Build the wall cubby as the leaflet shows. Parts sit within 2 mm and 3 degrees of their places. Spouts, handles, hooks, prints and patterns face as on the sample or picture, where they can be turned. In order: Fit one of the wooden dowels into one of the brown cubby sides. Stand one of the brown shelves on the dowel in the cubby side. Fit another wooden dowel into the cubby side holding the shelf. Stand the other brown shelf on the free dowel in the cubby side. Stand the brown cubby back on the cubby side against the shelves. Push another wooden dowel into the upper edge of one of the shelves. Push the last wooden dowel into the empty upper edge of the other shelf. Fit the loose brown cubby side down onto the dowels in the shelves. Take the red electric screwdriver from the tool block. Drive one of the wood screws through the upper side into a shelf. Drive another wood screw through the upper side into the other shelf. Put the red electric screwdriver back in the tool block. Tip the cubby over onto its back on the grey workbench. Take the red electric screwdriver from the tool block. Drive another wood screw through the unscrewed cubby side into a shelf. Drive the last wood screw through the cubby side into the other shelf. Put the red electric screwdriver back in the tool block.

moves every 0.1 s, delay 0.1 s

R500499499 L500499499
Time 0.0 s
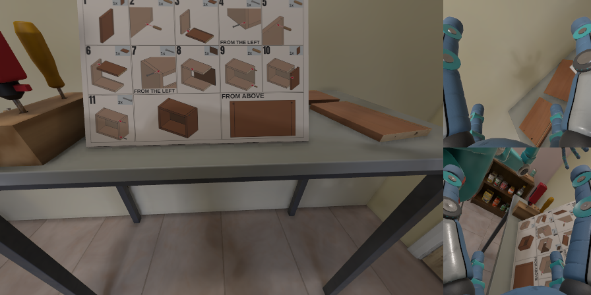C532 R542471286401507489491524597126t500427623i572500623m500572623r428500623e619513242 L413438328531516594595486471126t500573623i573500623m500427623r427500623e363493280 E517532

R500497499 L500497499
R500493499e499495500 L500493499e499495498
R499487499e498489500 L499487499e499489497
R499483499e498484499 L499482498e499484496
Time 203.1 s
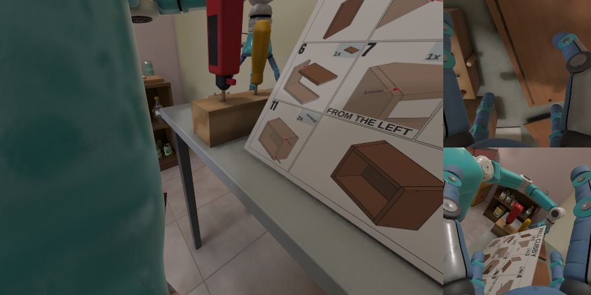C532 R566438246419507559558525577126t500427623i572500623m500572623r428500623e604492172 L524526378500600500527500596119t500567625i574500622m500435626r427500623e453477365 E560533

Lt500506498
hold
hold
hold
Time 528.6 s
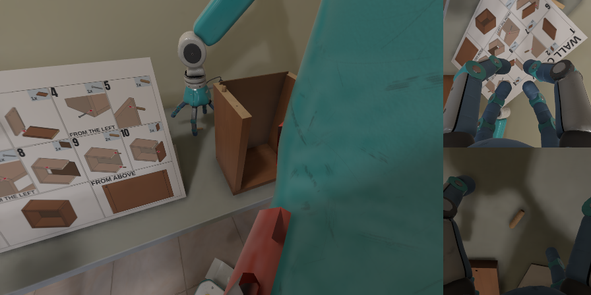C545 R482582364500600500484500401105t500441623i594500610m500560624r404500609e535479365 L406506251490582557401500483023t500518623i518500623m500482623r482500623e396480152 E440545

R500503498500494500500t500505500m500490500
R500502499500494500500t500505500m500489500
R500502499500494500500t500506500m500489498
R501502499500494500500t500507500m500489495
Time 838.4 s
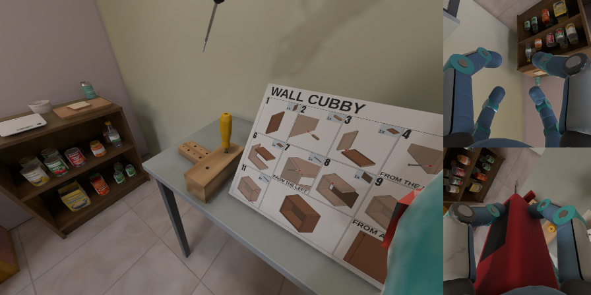C537 R503478358465582546549557435035t500475622i523500623m500523623r475500623e590440334 L387508266487582556444540428046t500530623i530500623m500470623r471500623e371473168 E462537

L501499499500501500500 B439501446
R500498500 L500499500 B443501447
B451500449
B461500455
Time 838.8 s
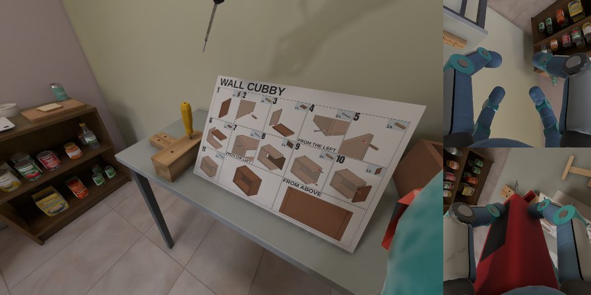C536 R503478358465582546549558435035t500475622i523500623m500523623r475500623e591440333 L387508266487582556443540428046t500530623i530500623m500470623r471500623e371473169 E462537

B473500462
L498500501 B486500471
Re500495498 B496500480
B500500487
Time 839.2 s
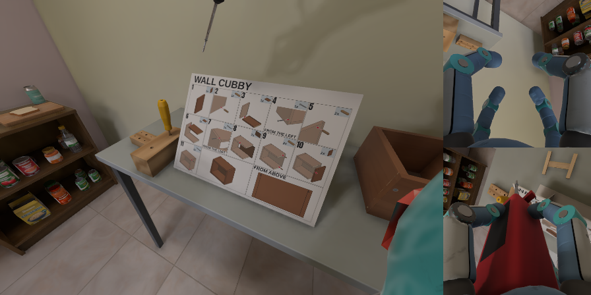C537 R503479358465582546549557435035t500475622i523500623m500523623r475500623e593440330 L387508266487582556443540428046t500530623i530500623m500470623r471500623e373473167 E462537

R497498499 L498500499500499499500 B500500487
B500499483
R503497497 B500499478
L502498500 B500498474
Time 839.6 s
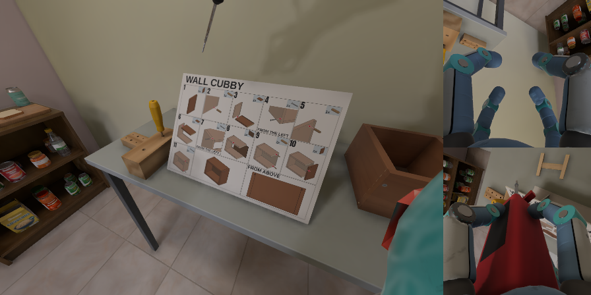C536 R503478358465582546549557435035t500475622i523500623m500523623r475500623e593439330 L387508266487582556444541428046t500530623i530500623m500470623r471500623e373473167 E462537

R501498500 B500497469
R501498500 B500496463
B500495458
B500494454
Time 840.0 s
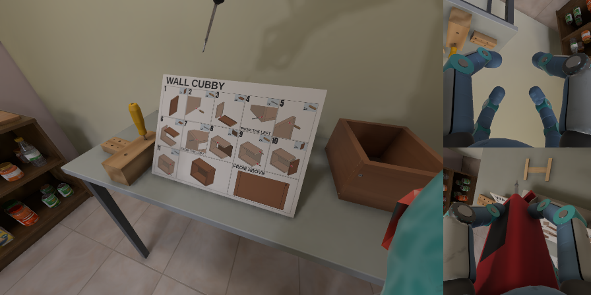C536 R503479358465582546549557435035t500475622i523500623m500523623r475500623e593439330 L387508266487582556444541428046t500530623i530500623m500470623r471500623e373473168 E462537

L501498500 B501492450
B501491444
R501498500 L501499501500501500500 B501490441
R501498499 B501488438
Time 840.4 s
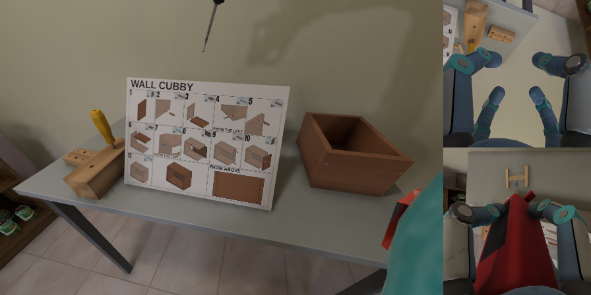C537 R503479358465582546549557435035t500475622i523500623m500523623r475500623e593439330 L387508266488582556444541428046t500530623i530500623m500470623r471500623e373473168 E462537

B501486436
B501484435
B501482431
R501498500 B500480430
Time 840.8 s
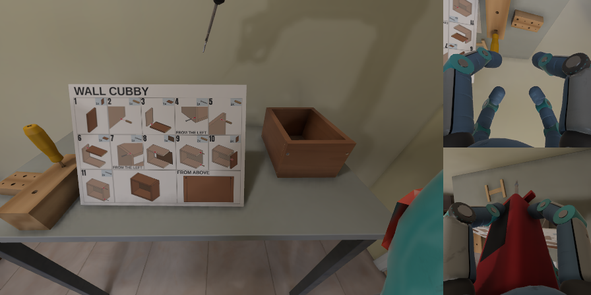C536 R503479358465582546549557435035t500475622i523500623m500523623r475500623e591439332 L387508266488582556443541428046t500530623i530500623m500470623r471500623e374473164 E462537

L500499500 B499478430
B499475425
B500473422
B499471424
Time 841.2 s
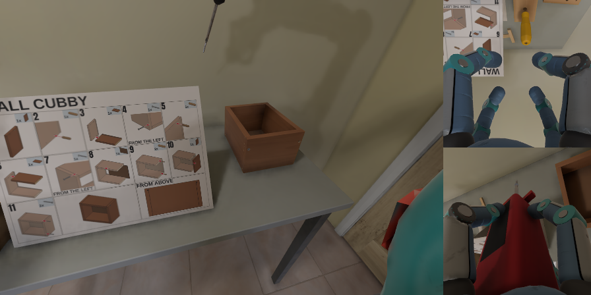C536 R504479358465582546549557435035t500475622i523500623m500523623r475500623e593439330 L387508266488582556444541428046t500530623i530500623m500470623r471500623e373473168 E462537

B499468428
B499466425
R502497499 L501498500 B499463425
R501499502 L501499502 B498460432
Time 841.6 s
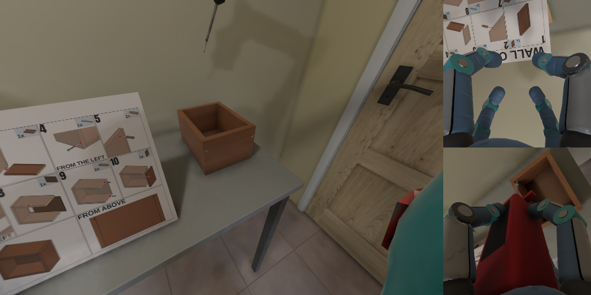C537 R504479359465582546549557435035t500475622i523500623m500523623r475500623e591439332 L387508267488582556443541428046t500530623i530500623m500470623r471500623e374473164 E462537

B498458431
B498454431
B498451436
B498449435
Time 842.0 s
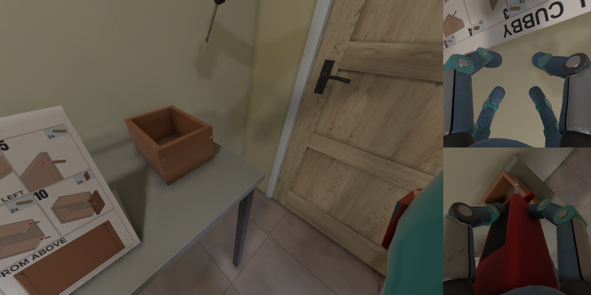C537 R504479359465582546549557435035t500475622i523500623m500523623r475500623e594439330 L387508266488582556444541428046t500530623i530500623m500470623r471500623e373473168 E462537

B499446431
B500444426
R501498500 B502441420
L501499501 B505440416
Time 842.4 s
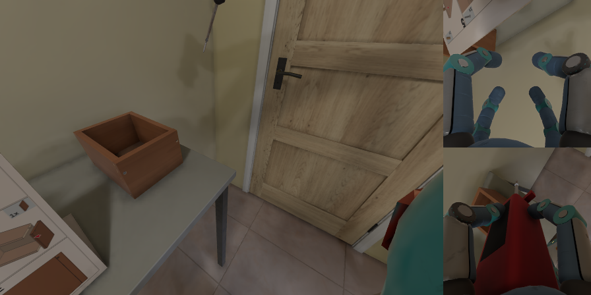C536 R504478359465582546549557435035t500475622i523500623m500523623r475500623e589439334 L387508266488582556443541428046t500530623i530500623m500470623r471500623e375473162 E462537

B508438431
B509437447
B508435453
B507433457
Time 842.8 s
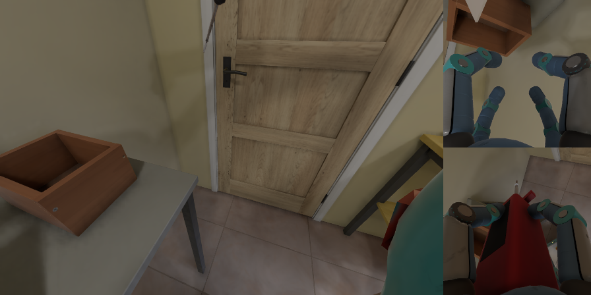C536 R504478359465582546549557435035t500475622i523500623m500523623r475500623e594439330 L387509267488582556444541428046t500530623i530500623m500470623r471500623e373474168 E462537

L501498500 B505431460
B505429463
B505427467
B504426472
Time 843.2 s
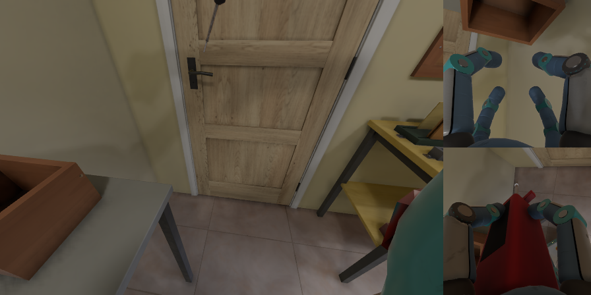C536 R504479359465582546549557435035t500475622i523500623m500523623r475500623e594439330 L387508266488582556444541428046t500530623i530500623m500470623r471500623e373473168 E462537

B503424476
R500498500 B503423481
B503421486
B502420491
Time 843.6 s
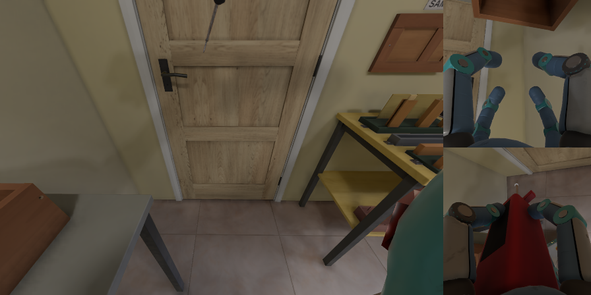C536 R503479359465582546549557435035t500475622i523500623m500523623r475500623e592439331 L387508266488582556444541428046t500530623i530500623m500470623r471500623e373473166 E462537

L500499499 B502419495
B501418501
B500417506
B499417505
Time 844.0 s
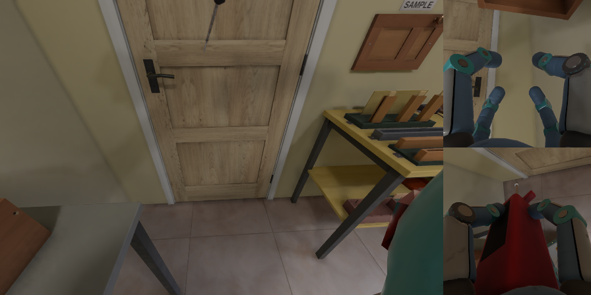C537 R503479359465582545549557435035t500475622i523500623m500523623r475500623e594439330 L387508266488582556444540428046t500530623i530500623m500470623r471500623e373473167 E462537

B497419488
hold
hold
hold
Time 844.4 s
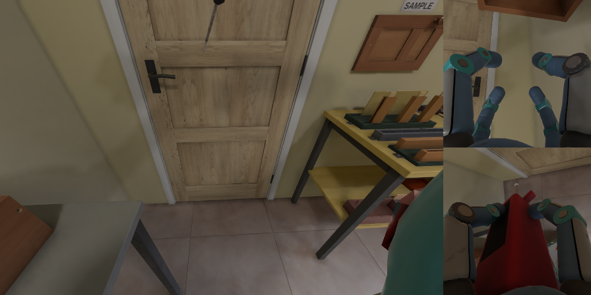C536 R504478359465582546549558435035t500475622i523500623m500523623r475500623e593439330 L388508266488582556443541428046t500530623i530500623m500470623r471500623e372473168 E462537

L498500500500499500500
hold
hold
hold
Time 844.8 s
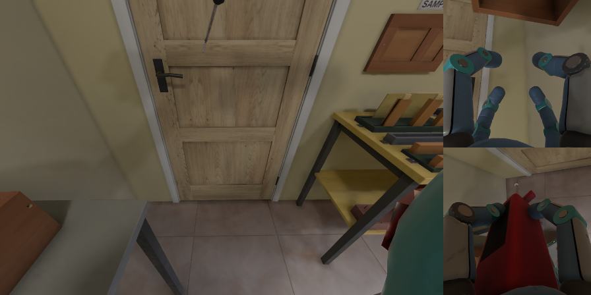C536 R503478359465582546550557435035t500475622i523500623m500523623r475500623e593439331 L387508266488582556444541428046t500530623i530500623m500470623r471500623e373473168 E462537

hold
hold
B500500503
R495498498500499500500 L497500496500499500500 E512503
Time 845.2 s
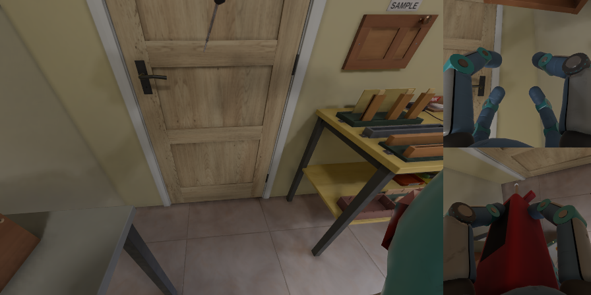C537 R504479359466582545549557434035t500475622i523500623m500523623r475500623e594439329 L388509266488582556444541428046t500530623i530500623m500470623r471500623e373473168 E462537

R495496495 L500498490501499500500 E537510
R495497497500499500500 L499497493 E571519
R500498501 L501498500 E602528
R505497498 L502498502500501500500 E620533
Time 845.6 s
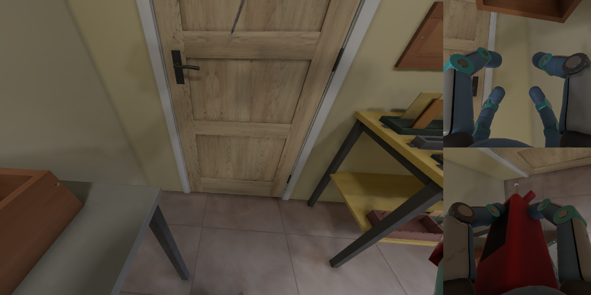C541 R541477352480582554528557423035t500475622i523500623m500523623r475500623e618438298 L403507298504582557425541448046t500530623i530500623m500470623r471500623e359471208 E480542

R506497495501501500500 L503498502 E622534
R504498496 L503498501500501500500 E606529
E575521
R501498500 L500500501
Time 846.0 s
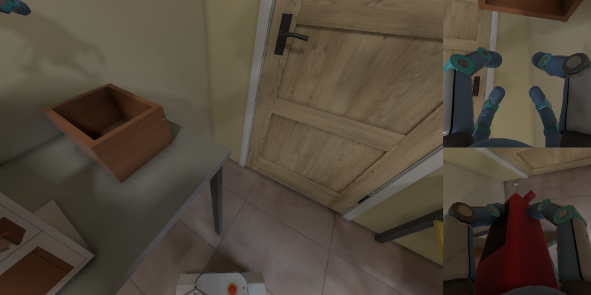C548 R586475326504582557495558418035t500475622i523500623m500523623r475500623e636436246 L438504333527582550410541483046t500530623i530500623m500470623r471500623e362470268 E503548

hold
hold
L500498498
hold
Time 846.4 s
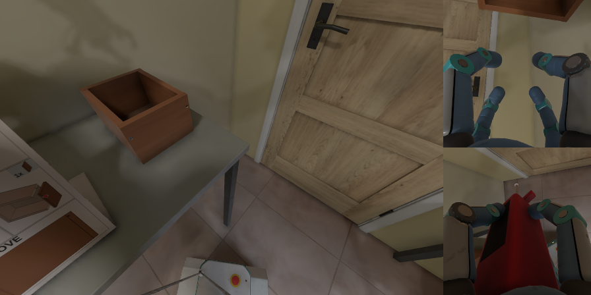C549 R592475321507582557490558419035t500475622i523500623m500523623r475500623e636435238 L444504337530582549409541488046t500530623i530500623m500470623r471500623e365469277 E507549

hold
hold
E508493
E528475
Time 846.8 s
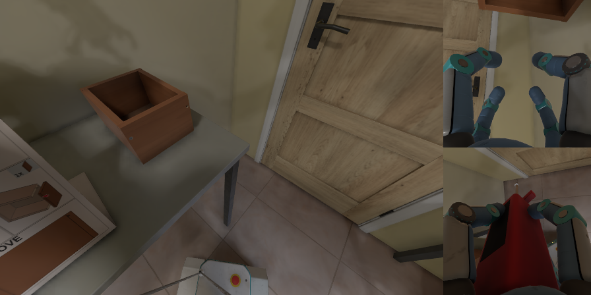C548 R594475319508582557488558419035t500475622i523500623m500523623r475500623e636436235 L446505337531582548409541490046t500530623i530500623m500470623r471500623e366470279 E508548

E551454
E561445
R499498498 E549456
hold
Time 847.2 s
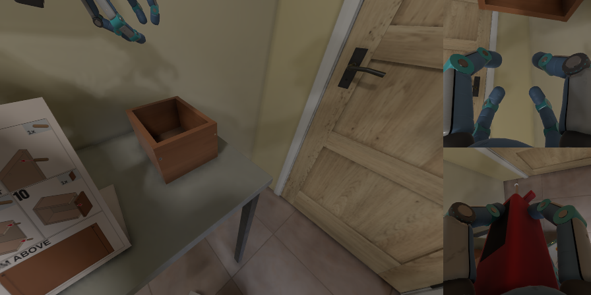C536 R610479294521582554471558424035t500475622i523500623m500523623r475500623e633439203 L471508345541582540409541510046t500530623i530500623m500470623r471500623e379473306 E521537

hold
hold
hold
hold
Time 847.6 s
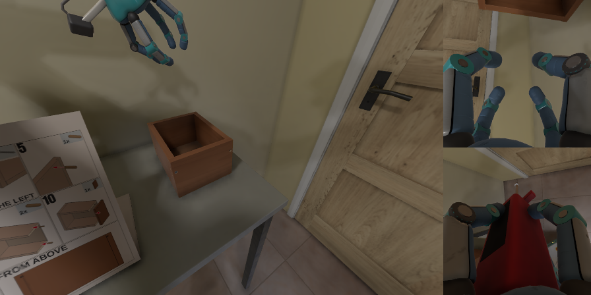C535 R612479292522582553469558424035t500475622i523500623m500523623r475500623e633440199 L474509345542582539409541512046t500530623i530500623m500470623r471500623e381474308 E522535

hold
R493507507503497498500 L504508504498501504500
R485517517506493496500 L509519510497502508500
R479526527508489494500 L514528516495502512500
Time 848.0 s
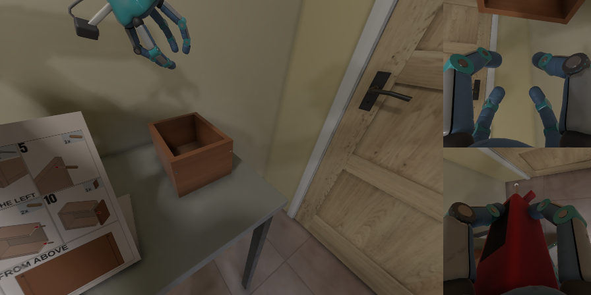C535 R609483295522579558474562426035t500475622i523500623m500523623r475500623e633441203 L476513348538585536407536513046t500530623i530500623m500470623r471500623e386476312 E522535

R476531531510488493500 L516533519494503514500
R474533530511487493500 L517535518494503515500
R472533528511486493500 L517536518494503516500
R471533524511486493500 L517536518494503516500
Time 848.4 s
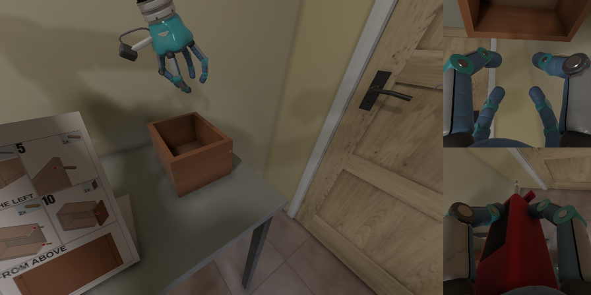C535 R597499311516565574498575434035t500475622i523500623m500523623r475500623e633449215 L483531357516595525402513515046t500530623i530500623m500470623r471500623e403483321 E522535

R471534521512486493500 L517536519494503515500
R471534517512486493500 L516535518494503515500
R471534513512486492500 L515533517495503514500
R471533510512486492500 L512526513496502511500
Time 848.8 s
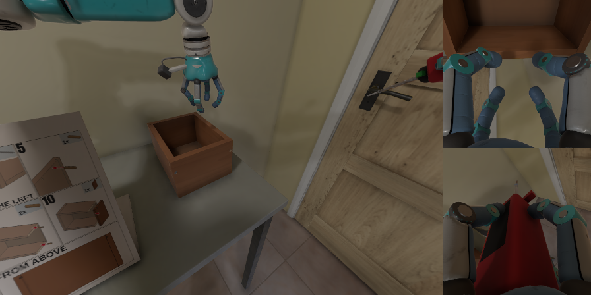C535 R586513318507552585516584448035t500475622i523500623m500523623r475500623e632464226 L489545364498599517402495519046t500530623i530500623m500470623r471500623e424488325 E522535

R470533507511486492500 L508518509497501508500
R469533504511487493500 L504508505499500505500
R469533502512487493500
R469533500512486492500 L499498499
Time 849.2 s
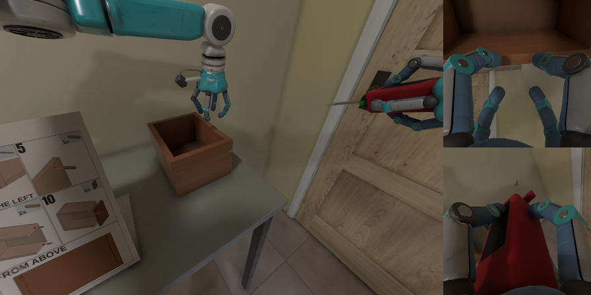C535 R573528321494537593534588467035t500475622i523500623m500523623r475500623e629483231 L492550367490598514403487520046t500530623i530500623m500470623r471500623e434489325 E522535

R469533497512486492500e488540504
R468533494512486492500
R468533492512486492500
R468533488511486493500
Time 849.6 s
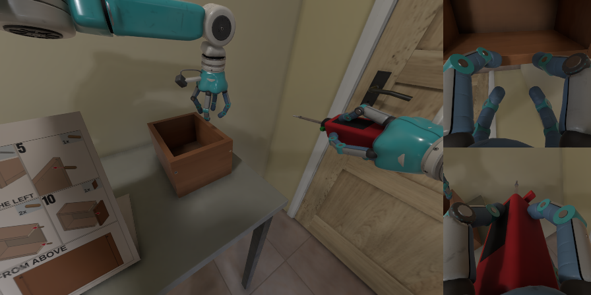C535 R557545319476520595550586495035t500475622i523500623m500523623r475500623e624501232 L491550367490598514403487520046t500530623i530500623m500470623r471500623e433489325 E522535

R468533484511486493500
R467532480512487492500
R466532477512487492500e482530495
R467531475511487493500e482525498
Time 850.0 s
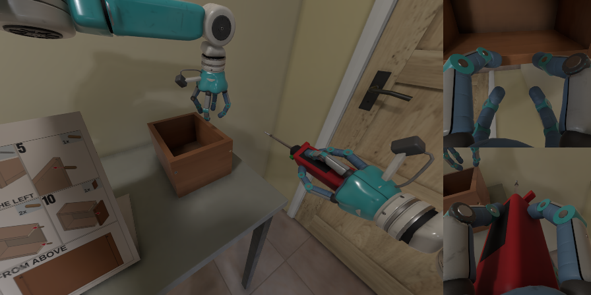C535 R542560311459508591558579519035t500475622i523500623m500523623r475500623e616516229 L491550367490598514403487520046t500530623i530500623m500470623r471500623e433490325 E522535

R469529476510487493500
R474524479509489494500
R481517485507492496500
R490508491
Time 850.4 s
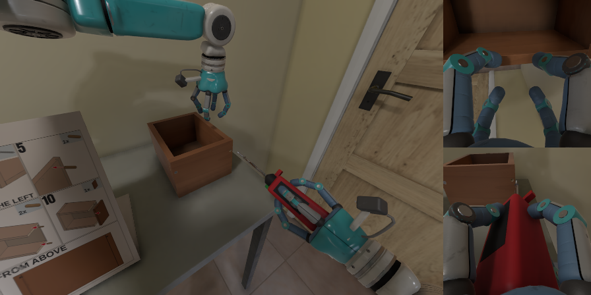C535 R533570304447502585560572536035t500475622i523500623m500523623r475500623e609524229 L492550367490598514403487520046t500530623i530500623m500470623r471500623e433489325 E522535

R496500497501499499500
hold
hold
hold
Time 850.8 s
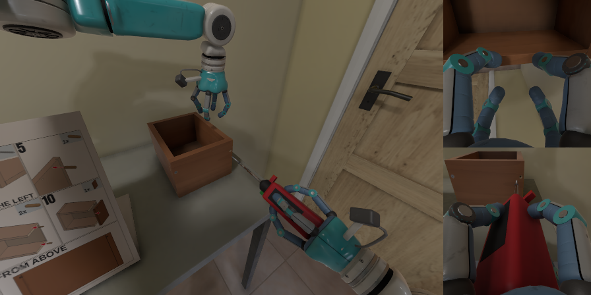C535 R532570303447501584560571537035t500475622i523500623m500523623r475500623e608524229 L491550367490598514403487520046t500530623i530500623m500470623r471500623e433489325 E522535

hold
hold
R500498500
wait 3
L502509495
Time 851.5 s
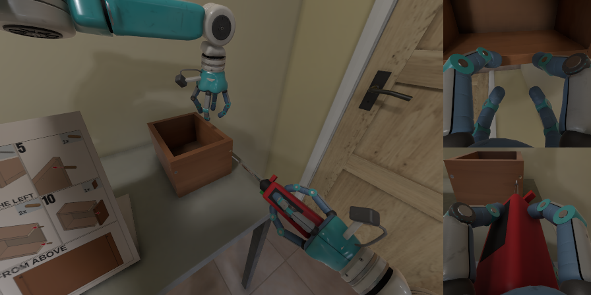C535 R532570303447501585560571537035t500475622i523500623m500523623r475500623e609524229 L492550367490598514403487520046t500530623i530500623m500470623r471500623e433489325 E522535

L504519493
R500498499 L503523494501500499500
L501522497
L499521498
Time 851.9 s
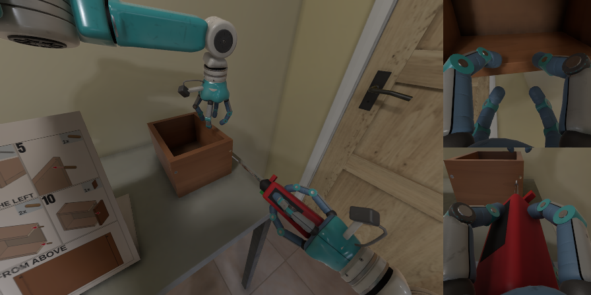C535 R532570303447501585560571537035t500475622i523500623m500523623r475500623e609524229 L493558365491598515403488520046t500530623i530500623m500470623r471500623e434495323 E522535

L499520499
L500518499500500500500
L500516499
L499510499
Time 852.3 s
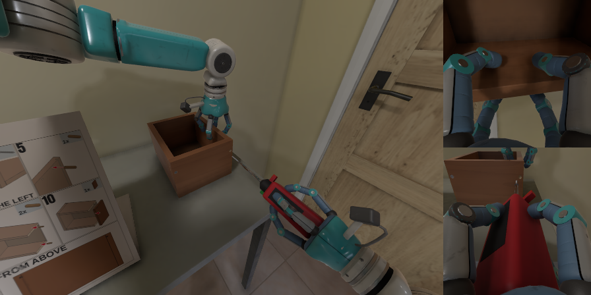C535 R532570303447501585560571537035t500475622i523500623m500523623r475500623e609524229 L493568365491598515403488520046t500530623i530500623m500470623r471500623e436499322 E522535

hold
hold
hold
hold
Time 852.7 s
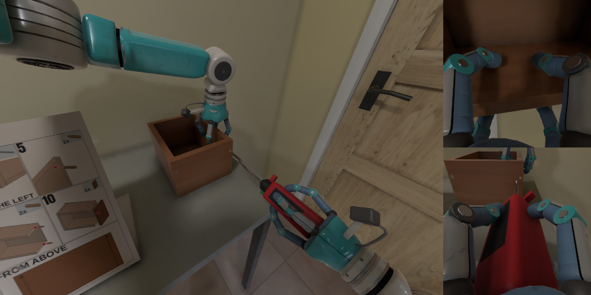C535 R532570303447501585560571537035t500475622i523500623m500523623r475500623e609524229 L493569364491598515403488520046t500530623i530500623m500470623r471500623e436499322 E522535

hold
L500497500
hold
hold
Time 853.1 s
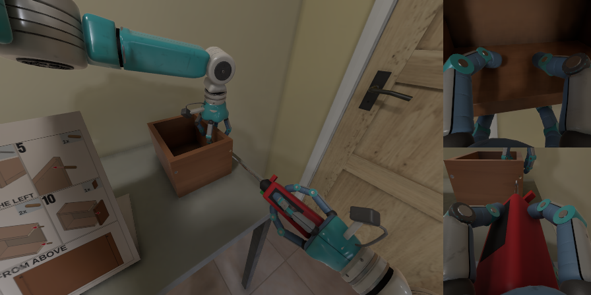C535 R532570303447501585560571537035t500475622i523500623m500523623r475500623e609524229 L493569365491598515403488520046t500530623i530500623m500470623r471500623e436499322 E522535

hold
Lt500496500i496500500m500504500r504500500
hold
Lt500496500m500504500r504500500
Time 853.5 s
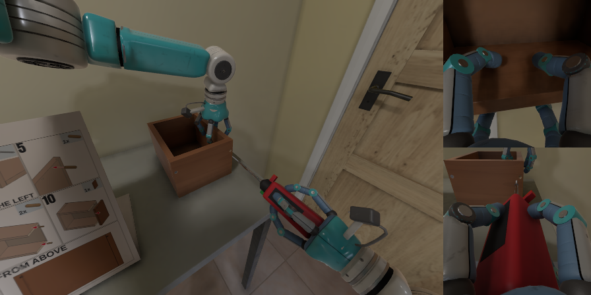C535 R532570303447501585560571537035t500475622i523500623m500523623r475500623e609524229 L493569365491598515403488520042t500527623i528500623m500473623r473500623e437499322 E522535

Lt500496500i496500500m500504500r504500500
Lt500496500m500504500r504500500
Lt500496500i496500500m500504500r504500500
L500498499t500496500i496500500m500504500r504500500
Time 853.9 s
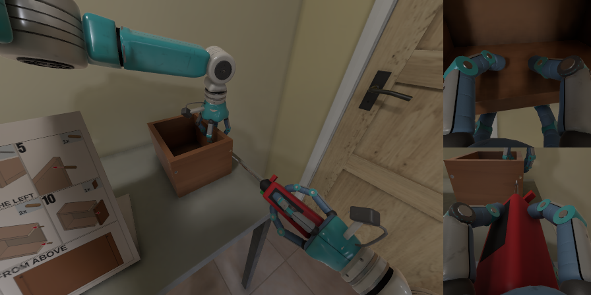C535 R532570303447501585560571537035t500475622i523500623m500523623r475500623e609524229 L493569365491598515403488520033t500523623i524500623m500477623r477500623e437499322 E522535

Lt500496500m500504500r504500500
Lt500496500i496500500m500504500r505500500
Lt500496500i496500500m500505500r505500500
Lt500496501m500503500r500500499
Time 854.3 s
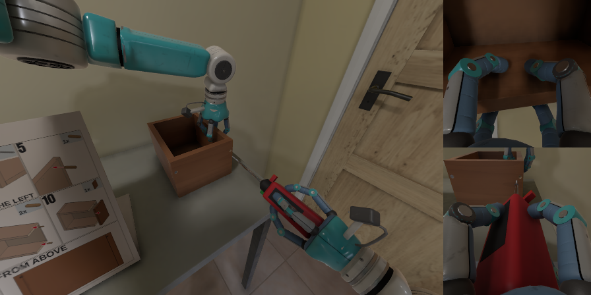C535 R532570303447501585560571537035t500475622i523500623m500523623r475500623e609524229 L493569365491598515403488520026t500519623i521500623m500480623r480500623e437499322 E522535

Lt500501500i496500500m500500499r499500499
Li496500500m500499499
Lt500494498i494500498m500508497r508500498
Lt500482492i480500489m500524488r523500489
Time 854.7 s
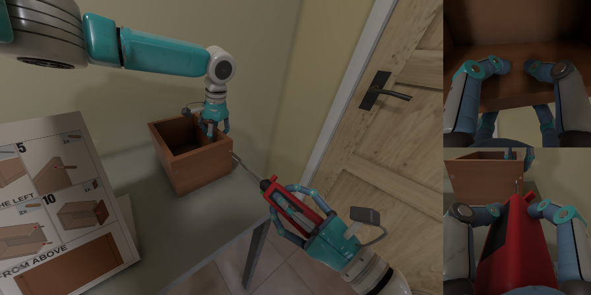C535 R532570303447501585560571537035t500475622i523500623m500523623r475500623e609524229 L493569365491598515403488520026t500519623i518500623m500479623r479500623e437499322 E522535

Lt500474484i468500476m500535476r535500477
Lt500473481i465500472m500537471r536500472
hold
hold
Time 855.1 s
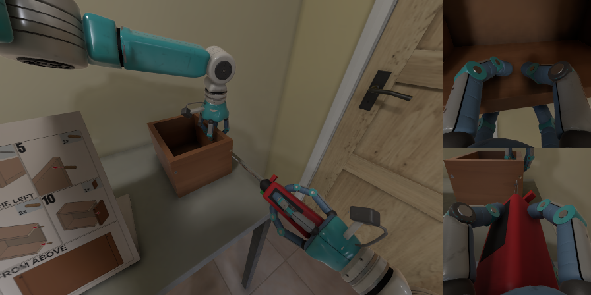C535 R532570303447501585560571537035t500475622i523500623m500523623r475500623e609524229 L493569365491598515403488520019t500515622i516500622m500483622r482500622e437499322 E522535

R500499507501499501500
R501500513503499502500
R500499510
L500498499
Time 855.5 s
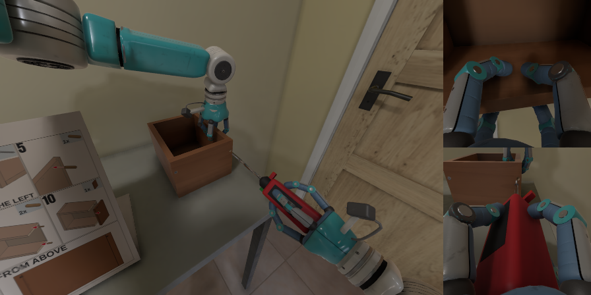C535 R532571307446498584558571539035t500475622i523500623m500523623r475500623e606524231 L493569365491599515403488520019t500515622i516500622m500483622r482500622e436499321 E522535

hold
hold
hold
R498499503
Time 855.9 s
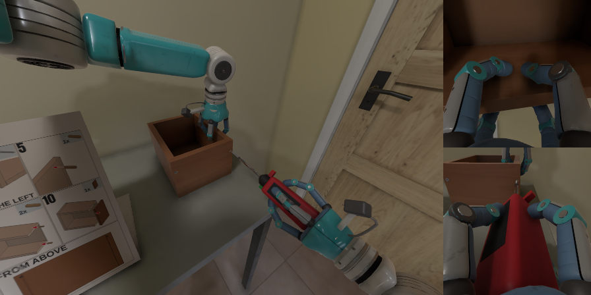C535 R532571307446498584559571539035t500475622i523500623m500523623r475500623e606524232 L493569365491598515403488520019t500515622i516500622m500483622r482500622e437499322 E522535

R496499506
R495498507
R494498507
R495498507
